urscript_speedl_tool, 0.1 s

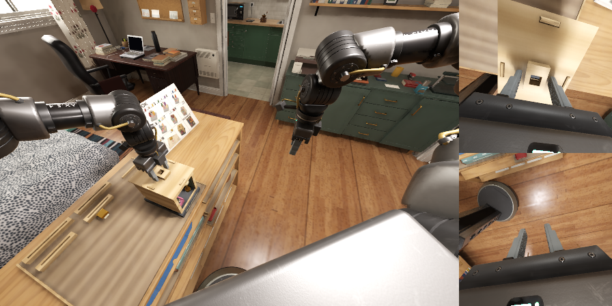R 226 398 385, 0 100 0, 38 0 93, 37. L -271 513 361, 0 100 0, 37 0 93, 54. Base. Head -18 48. Camera 718, 0 74 67, 100 0 0

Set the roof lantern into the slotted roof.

speedl(in_tool([0.000, 0.000, 0.000, 0.00, 0.00, 0.00]), a=5) # right
rq_move(170) # right
speedl(in_tool([0.011, -0.024, -0.089, 0.00, 0.00, 0.00]), a=5) # left
rq_move(130) # left
set_base([0.000, 0.000, 0.00])
set_head([0.00, 0.00])
